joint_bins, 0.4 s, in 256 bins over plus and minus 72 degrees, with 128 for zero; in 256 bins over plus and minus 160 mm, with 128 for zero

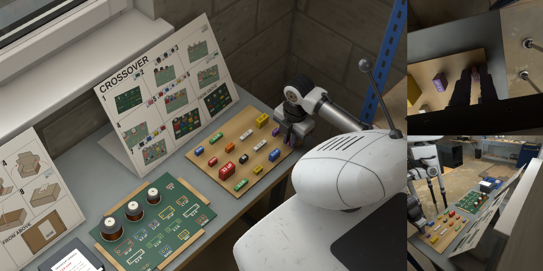R joints 97 85 -84 108 87 -97 93, 588 -334 794, 0 -1 -100, -99 -12 0, 15. Torso joints 521. Base. Camera -130 546 2180, 50 -39 -77, -61 -79 0

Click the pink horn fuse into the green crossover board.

128 128 128 128 128 128 128 0 128 128 128 128
